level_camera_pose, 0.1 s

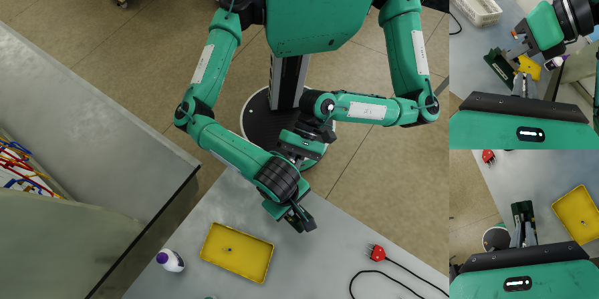R 96 723 177, 24 97 -6, -75 14 -65, 8. L 87 697 252, -40 53 -75, -90 -40 19, 7. Camera 904, -10 89 45, 99 11 0
R524681294524597494425514435008 L522674313460553425410460519007

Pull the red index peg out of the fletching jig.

R524682295524597494427514433001 L527674317460553425410462522000
